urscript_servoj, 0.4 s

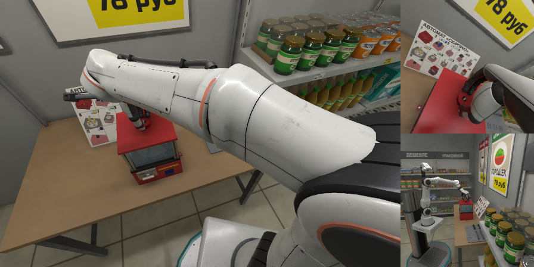R joints -62 2 102 -50 62 44, 403 461 280, 1 -1 -100, 96 28 1, 42, tips 22 34 176, 34 96 178, 9 97 178, -14 61 80, -31 59 72. Torso joints 428. Base. Camera 16 173 722, 63 12 -77, 19 -98 0
servoj([-1.0763, 0.0359, 1.7808, -0.8759, 1.0842, 0.7592])
rq_move(177)
set_thumb([0.022, 0.034, 0.176])
set_index([0.034, 0.096, 0.178])
set_middle([0.009, 0.097, 0.178])
set_ring([-0.014, 0.061, 0.080])
set_little([-0.031, 0.059, 0.072])
set_torso([0.428])
set_base([0.000, 0.000, 0.0000])

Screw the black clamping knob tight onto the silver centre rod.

servoj([-1.0747, 0.0249, 1.7125, -0.8705, 1.1639, 0.6792])
rq_move(162)
set_thumb([0.022, 0.030, 0.176])
set_index([0.034, 0.102, 0.178])
set_middle([0.009, 0.102, 0.178])
set_ring([-0.014, 0.057, 0.091])
set_little([-0.030, 0.055, 0.081])
